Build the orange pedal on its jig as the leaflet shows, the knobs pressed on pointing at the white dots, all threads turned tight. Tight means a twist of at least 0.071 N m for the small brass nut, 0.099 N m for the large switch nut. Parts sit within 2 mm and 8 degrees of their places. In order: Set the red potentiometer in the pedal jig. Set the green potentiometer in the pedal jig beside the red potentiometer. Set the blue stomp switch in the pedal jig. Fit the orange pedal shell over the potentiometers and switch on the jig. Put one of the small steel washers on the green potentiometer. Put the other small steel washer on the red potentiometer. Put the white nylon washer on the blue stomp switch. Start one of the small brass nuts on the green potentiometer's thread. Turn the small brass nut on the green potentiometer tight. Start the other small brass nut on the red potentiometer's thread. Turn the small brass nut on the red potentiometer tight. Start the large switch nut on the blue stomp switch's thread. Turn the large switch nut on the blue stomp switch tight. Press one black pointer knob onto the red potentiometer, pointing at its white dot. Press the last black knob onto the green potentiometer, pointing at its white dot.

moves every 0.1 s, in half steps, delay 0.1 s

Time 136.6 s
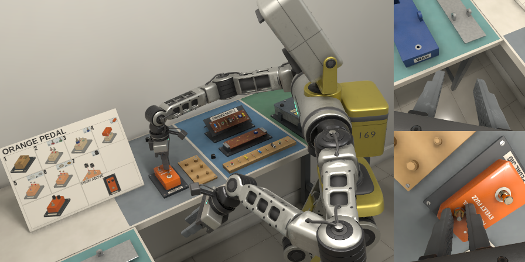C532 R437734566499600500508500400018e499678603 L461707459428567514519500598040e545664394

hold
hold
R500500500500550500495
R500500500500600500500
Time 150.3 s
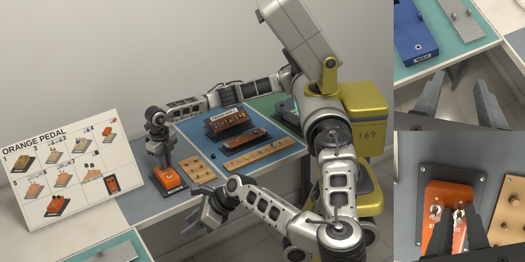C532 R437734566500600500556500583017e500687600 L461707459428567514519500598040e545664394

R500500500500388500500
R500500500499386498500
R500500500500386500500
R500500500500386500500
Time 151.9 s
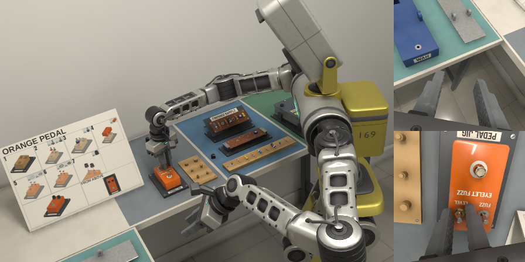C532 R437734566500600500431500428017e499680603 L461707459428567514519500598040e545664394

R500500500500500500500
R500500500500486500500
R500500500500472500495
R498500501500480500500
R500500500500494500496
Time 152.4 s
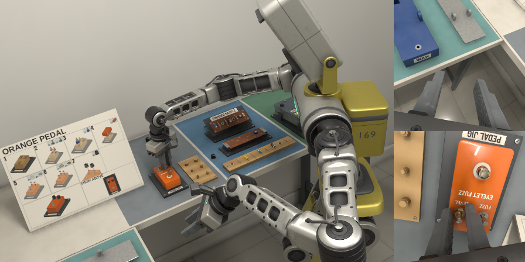C532 R437734566500600500436500423017e499679603 L461707459428567514519500598040e545664394

R500500500
R500500500500506500500
R500500500500544500500
R500500500500586500497
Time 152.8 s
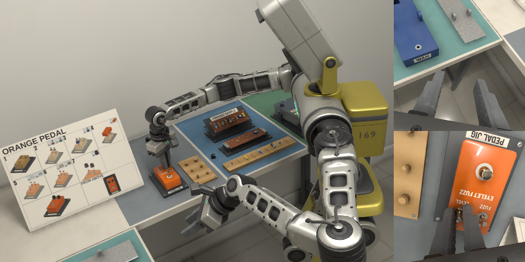C532 R437734566500600500441500420011e499679603 L461707459428567514519500598040e545664394

R500500500500606500500
R500500500500610500500
R500500500500610500500
R500500500500610500500
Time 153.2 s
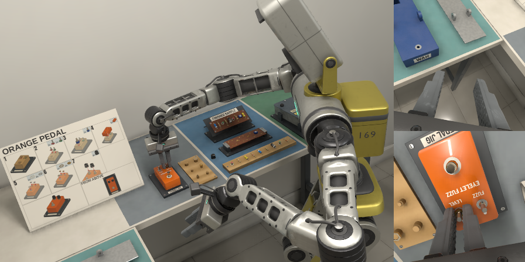C532 R437734566500600501405500470011e499680602 L461707459428567514519500598040e545664394

R500500500500610500500
R500500500500608500500e502514496
R500500500500608500500
R500500500500610500500
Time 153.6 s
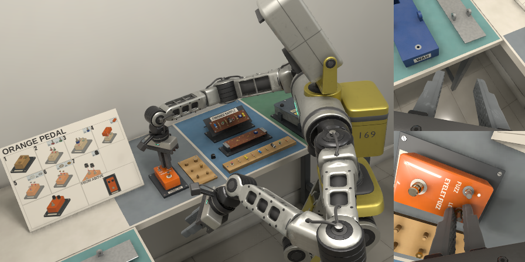C532 R437734566501600500419500558011e499682601 L461708459428568514519500598040e545664394

R500500500500610500500
R500500500500610500500
R500500500500610500500
R500500500500608500500
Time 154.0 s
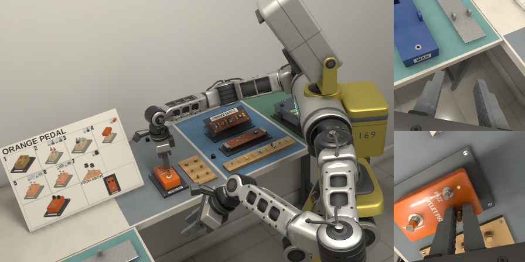C532 R437734566501600500487500599011e500684601 L461707459428567514519500598040e545664394

R500500500500600500500
R500500500502590499500e504514491
R500500500502586499500
R500500500500578500500
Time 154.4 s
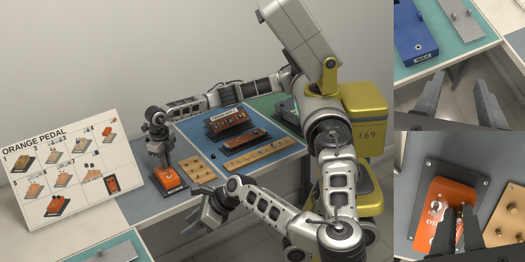C532 R437734566500600500558500582011e500687600 L461707459428567514519500598040e545664394

R500500500500550500500
hold
hold
hold
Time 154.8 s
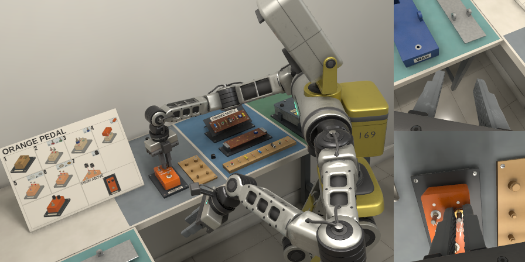C532 R437734566500600500584500555011e500688599 L461707459428567514519500598040e545664394

R500500500500534500500
R500500500500566500500
R500500500500578500500
R499500498500574500505
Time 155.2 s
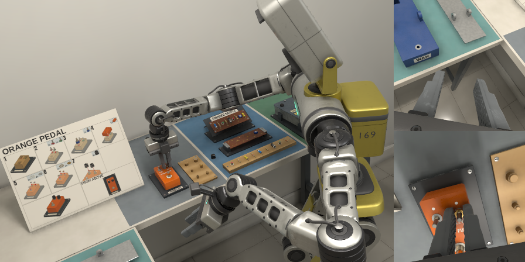C532 R437734566500600500592500540011e501689598 L461707459428567514519500598040e545664394

R499500498500546500500
R499500498500516500500
R500500500
hold
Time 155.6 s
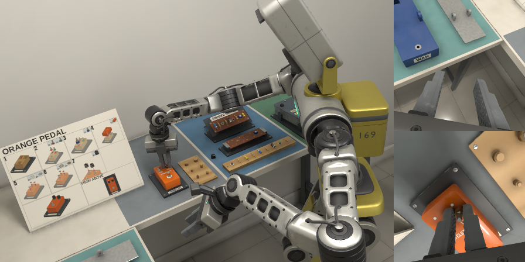C532 R437734566500600499600500498012e501690598 L461707459428567514519500598040e545664394

R500500500500500500500
hold
hold
R500500500500500500510
R500500500500500500507
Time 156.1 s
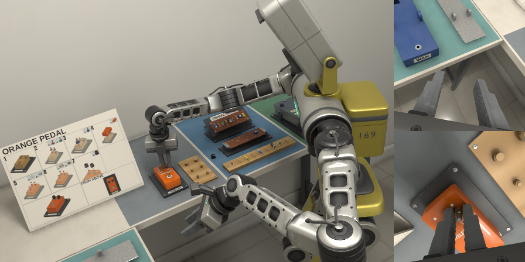C532 R437734566500600499600500498012e501690598 L461707459428567514519500598040e545664394

hold
hold
hold
hold
R503478501
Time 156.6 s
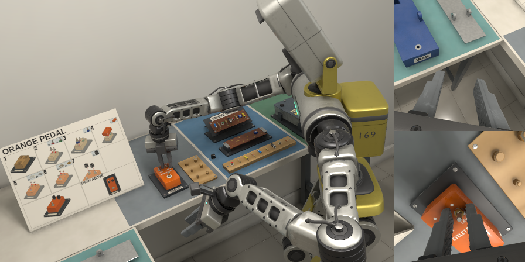C532 R437734566500600499600500498019e501690598 L461707459428567514519500598040e545664394

R506456501500496500500
R514454503500476500500
R524468504500454500500
R529484508500428500500e509488537
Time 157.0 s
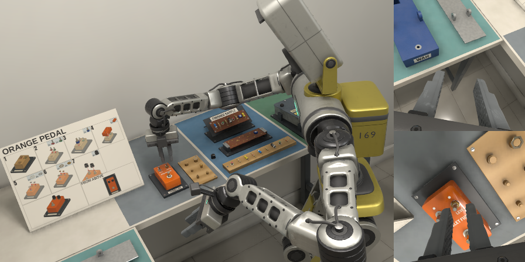C532 R439727566500600500600500506019e501687600 L461707459428567514519500598040e545664394

R531494508500410500503
R536498508500402500500
R540500507500400500500
R541500509500400500500e517490541
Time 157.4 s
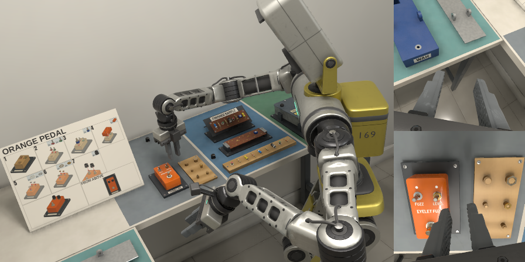C532 R447725568500600500571500571022e503686608 L461707459428567514519500598040e545664394

R541500509500402500500
R540500510500402500500
R541502509501400497500
R539502509501400497500
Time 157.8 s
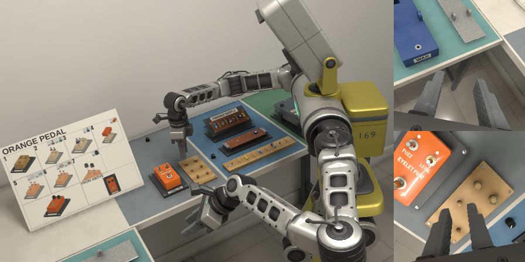C532 R456725570499600500504500600022e508684617 L461707459428567514519500598040e545664394

R536502508500402500503
R528502506500408500500
R522504505499416498500
R521510503499430498500
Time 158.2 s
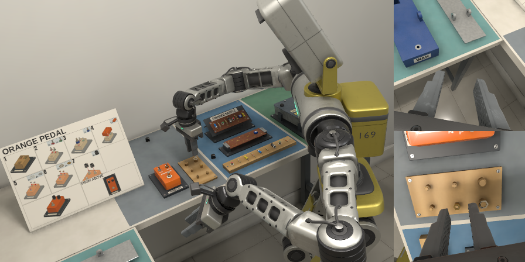C532 R463725571500600500437500578025e511683623 L461707459428567514519500598040e545664394

R522518505500448500500
R520532506500472500500
R517542504
R508538502
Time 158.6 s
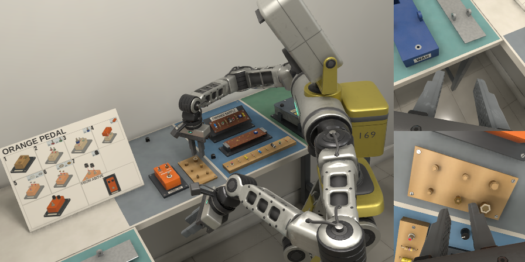C532 R467731572500600500416500554025e514684626 L461707459428567514519500598040e545664394

R504530500500500500500
R500516500
hold
hold
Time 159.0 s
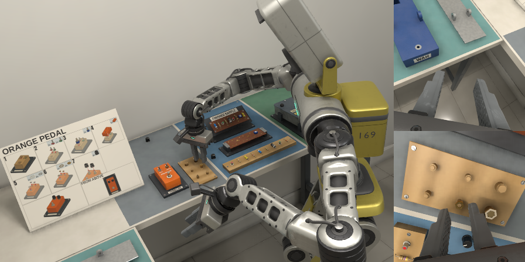C532 R468736572500600500416500554025e516686626 L461707459428567514519500598040e545664394

hold
R500510500500500500496
R500518500498500501494
R500520500
R500518500
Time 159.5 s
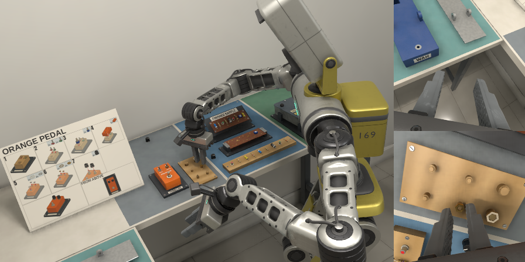C532 R468738572500600499416500554019e516687626 L461707459428567514519500598040e545664394

R500514500
R500510500
R500506500
hold
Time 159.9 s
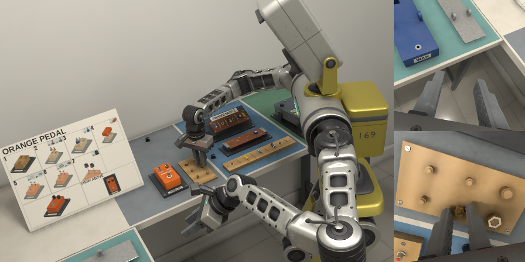C532 R468741572500600499416500554019e517688626 L461707459428567514519500598040e545664394

hold
R500500500500500500495
hold
R500500500500500500495
R500500500500500500496
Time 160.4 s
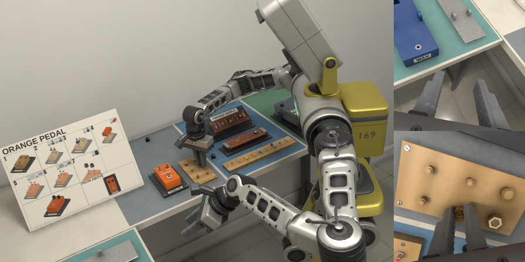C532 R468741572500600499416500554014e517688626 L461707459428567514519500598040e545664394

R500500500500500500497
hold
R500500500500500500497
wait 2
R499478498
R496456498
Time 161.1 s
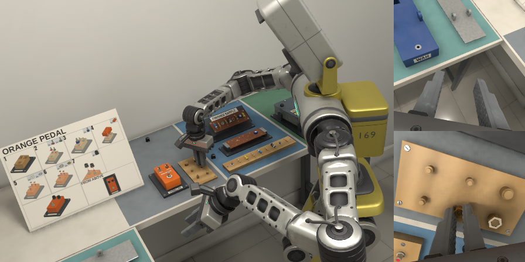C532 R468741572500600499416500554011e517688626 L461707459428567514519500598040e545664394

R483442496500494500500
R470442493500482500500
R465458489502452499500
R465476489502422499500
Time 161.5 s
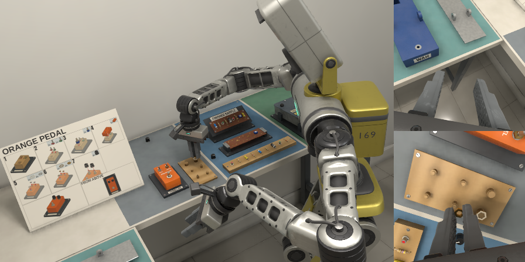C532 R464729571500600500410500544011e513684625 L461707459428567514519500598040e545664394

R457486489500408500500
R449490487500404500500
R443490484500404500500
R442490483500406500500
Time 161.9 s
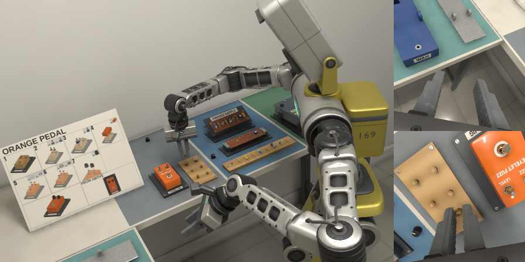C532 R455726569500600500401500486011e507679618 L461707459428567514519500598040e545664394

R442490483498406501500
R443490484498406501500
R446490487500412500500
R452490488501420502500
